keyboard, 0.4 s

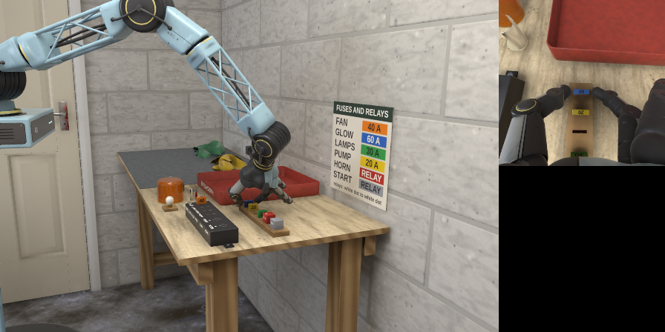R 3 394 1333, -21 78 60, 93 -3 36, 38, tips 0 -32 175, 30 124 158, 0 29 177, -30 124 158. Base. Camera 434, 0 21 98, 100 0 0

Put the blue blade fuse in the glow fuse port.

> f2 thumb 0 2 0 middle 0 -1 1
